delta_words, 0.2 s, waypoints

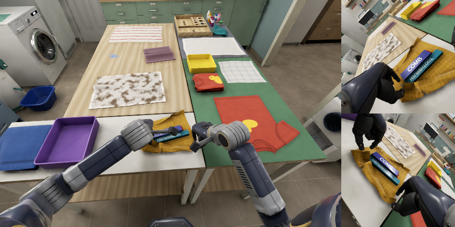R 114 576 330, 0 100 0, -40 0 92, 11, tips 15 29 125, 16 65 125, 6 44 75, -10 40 66, -22 39 59. L -86 561 339, 0 100 0, 10 0 -100, 11, tips 15 -29 124, 15 -66 126, 6 -44 75, -10 -40 66, -22 -39 59. Base. Camera 621, 0 76 65, 100 0 0

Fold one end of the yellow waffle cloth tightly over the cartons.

R down 3 tipaway 0 open 1t500500500i500500500m501500498r500500500l501500498 L down 3 tipaway 0t500500500i500500499m500500500r500500499l500500500 B500500500
